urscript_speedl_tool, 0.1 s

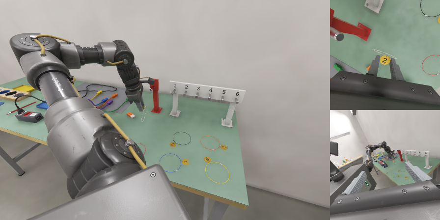R 358 88 18, -69 7 72, 73 13 67, 110. L -122 399 619, 16 97 18, -5 19 -98, 29. Camera 509, 0 56 83, 100 0 0

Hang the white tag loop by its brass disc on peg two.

speedl(in_tool([0.000, 0.000, 0.000, 0.00, 0.00, 0.00]), a=5) # right
rq_move(0) # right
speedl(in_tool([0.062, 0.013, -0.113, 0.15, 0.05, -0.54]), a=5) # left
rq_move(193) # left
